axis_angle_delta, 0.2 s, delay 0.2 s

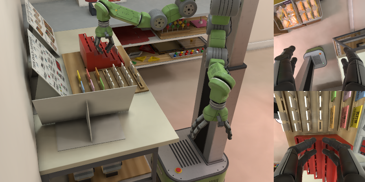R 513 -244 1009, 4 -1 -100, 100 1 4, 15, tips 19 -15 147, 18 16 147, -18 16 147, -18 -16 146. L 244 506 971, 0 0 -100, 95 -32 0, 126, tips 18 74 147, 18 -74 147, -18 -74 147, -18 74 147. Base. Camera 840 1282 1872, -26 -76 -60, -95 32 2

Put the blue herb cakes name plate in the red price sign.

right position: 6.6 7.5 -1.0; rotation: 0.27 -0.96 -0.04 2.0; gripper: 1.5; thumb: 0.0 0.0 0.0; index: 0.0 0.0 0.0; middle: 0.0 0.0 0.0; ring: 0.0 0.0 0.0
left position: 0.0 0.0 0.0; rotation: -0.40 -0.91 0.14 0.1
base: 0.0 0.0 0.0
